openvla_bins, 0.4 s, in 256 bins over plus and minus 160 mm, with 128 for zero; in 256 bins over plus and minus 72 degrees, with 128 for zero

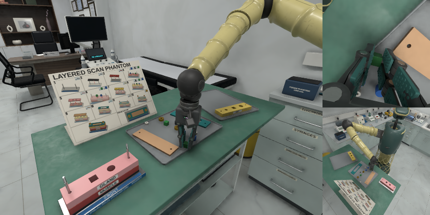R 96 127 632, 1 89 45, -93 -15 33, 18. Camera 431, -2 -90 -44

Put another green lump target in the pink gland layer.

94 96 86 128 134 131 1
